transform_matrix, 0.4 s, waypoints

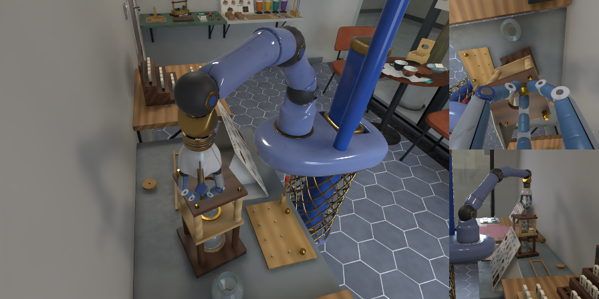R 487 395 360, 1 -1 -100, 81 -58 1, 12, tips 0 -14 146, 12 7 146, -13 7 146. Base. Camera 522 784 815, -17 -75 -64, -98 20 2
matrix: 0.584 0.812 0.005 0.487 0.812 -0.584 -0.010 0.395 -0.005 0.010 -1.000 0.360; gripper: 0.012; thumb: 0.000 -0.014 0.146; index: 0.012 0.007 0.146; middle: -0.013 0.007 0.146
base: 0.000 0.000 0.000

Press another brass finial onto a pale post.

matrix: 0.583 0.812 0.020 0.502 0.813 -0.583 -0.006 0.394 0.007 0.019 -1.000 0.343; gripper: 0.000; thumb: 0.000 -0.003 0.141; index: -0.002 -0.001 0.138; middle: 0.000 0.000 0.139
